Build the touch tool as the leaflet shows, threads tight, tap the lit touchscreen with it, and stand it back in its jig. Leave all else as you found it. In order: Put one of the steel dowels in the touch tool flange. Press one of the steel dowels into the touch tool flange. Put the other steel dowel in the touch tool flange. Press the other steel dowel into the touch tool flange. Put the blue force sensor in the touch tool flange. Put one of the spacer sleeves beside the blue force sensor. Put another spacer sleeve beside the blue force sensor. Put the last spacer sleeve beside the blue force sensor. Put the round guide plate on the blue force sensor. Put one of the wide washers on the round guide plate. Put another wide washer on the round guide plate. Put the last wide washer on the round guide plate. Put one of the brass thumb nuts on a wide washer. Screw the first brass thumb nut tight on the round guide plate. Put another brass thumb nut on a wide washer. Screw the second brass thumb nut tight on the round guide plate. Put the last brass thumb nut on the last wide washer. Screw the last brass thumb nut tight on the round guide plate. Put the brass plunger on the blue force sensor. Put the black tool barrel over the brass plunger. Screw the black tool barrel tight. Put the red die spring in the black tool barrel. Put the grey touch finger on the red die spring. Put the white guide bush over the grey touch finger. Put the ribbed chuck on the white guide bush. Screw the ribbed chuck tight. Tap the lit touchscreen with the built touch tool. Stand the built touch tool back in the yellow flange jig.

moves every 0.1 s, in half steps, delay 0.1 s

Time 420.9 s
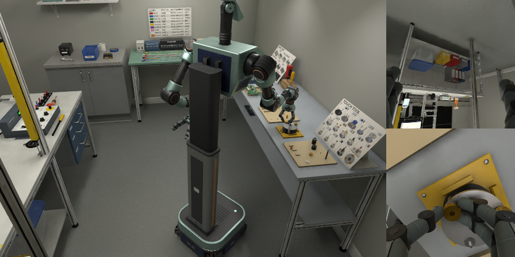C532 R667757681501600500595499468017t500482645i512518646m488516647e614688623 L474768663440564453561500421126t500575645i512426647m488426647e463686644

Rt500514494i500489496m500490495
R498498499500508500500t500515494i500488496m500490495
R500498500500540500500t500515493i500490496m500489495
R500498500500574500500t500517492i500488495m500487494
R503496499502590501500t500520490i500486494m500484493
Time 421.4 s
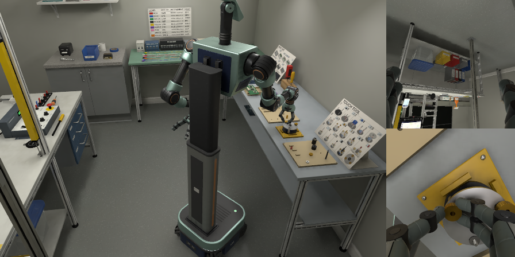C532 R667757682500600500578500437011t500486644i512513645m488515646e614688623 L474768663440564453561500421126t500575645i512426647m488426647e463686644

R501496498500584500500t500523488i500484493m500481491
R501498498500554500500t500526485i500483492m500478489
R499498497t500528483i500481491m500475488
Rt500528483i500483492
Rt500529483i500483492m500472487
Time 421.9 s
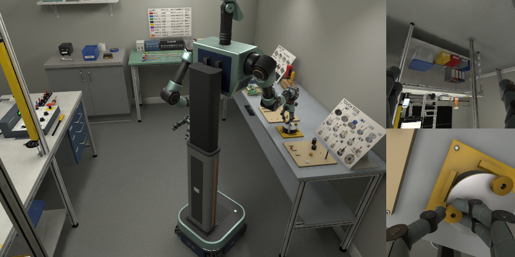C532 R667757682500600500554500416009t500487644i512510644m488516646e614688623 L475768663440564453561500421126t500575645i512426647m488426647e463686644

Rt500526486i500486494m500474489
Rt500512495i500494498m500488496
Rt500499500i500501500m500499500
R496498494t500498500i500502500m500501500
Rt500498500i500503500m500503500
hold
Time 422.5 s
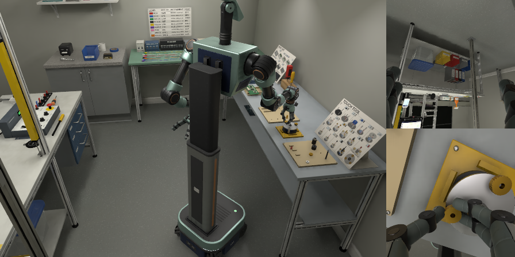C532 R667757682500600500554500416014t500484644i512511644m488518647e614688623 L475768663440564453561500421126t500575645i512426647m488426647e463686644

Ri500502500
Rt500500499
hold
R495490496i500501499
R495478496t500500499i500502499
R498472487500496500500t500494501i500509501m500504500
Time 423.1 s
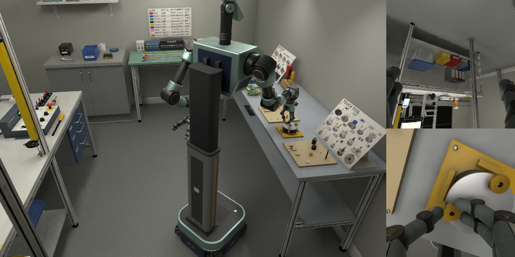C532 R667755682500600500554500416018t500482644i512515644m488520647e614688623 L475768663440564453561500421126t500575645i512426647m488426647e463686644

R503472473500490500500t500493501i500510502
R511482444500478500500t500494502i500508502
R517492415498466499500
R523502385498456499500i500501501
R527506372498450499500t500499500
